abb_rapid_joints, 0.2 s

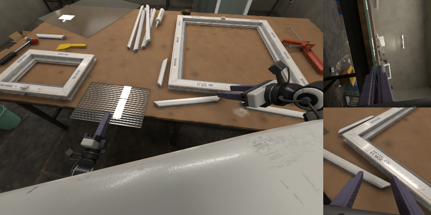R joints -30 39 32 135 -124 68 -5, 406 -369 126, 68 18 -71, 25 -97 0, 64. L joints -20 19 -13 92 -6 22 -72, 475 182 3, 93 -36 0, 0 0 100, 4. Torso joints 390. Base. Head -13 58. Camera 137 -15 544, 51 -12 -85, -22 -97 0
T_ROB_R: MoveAbsJ [-29.8,39.5,32.4,134.9,-123.8,67.6,-5.1], vmax, fine, tool0;
T_ROB_R: g_MoveTo 63.9;
T_ROB_L: MoveAbsJ [-19.8,18.9,-13.0,92.4,-6.0,22.1,-71.7], vmax, fine, tool0;
T_ROB_L: g_MoveTo 3.8;
Set_torso [390.3];
Set_base [0.0,0.0,0.0];
Set_head [-12.8,58.3];

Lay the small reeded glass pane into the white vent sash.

T_ROB_R: MoveAbsJ [-30.0,39.4,32.6,134.9,-123.7,67.6,-5.2], vmax, fine, tool0;
T_ROB_L: MoveAbsJ [-20.6,19.3,-12.5,95.2,-5.9,20.7,-71.4], vmax, fine, tool0;
T_ROB_L: g_MoveTo 0.0;
Set_base [-0.1,0.0,0.0];
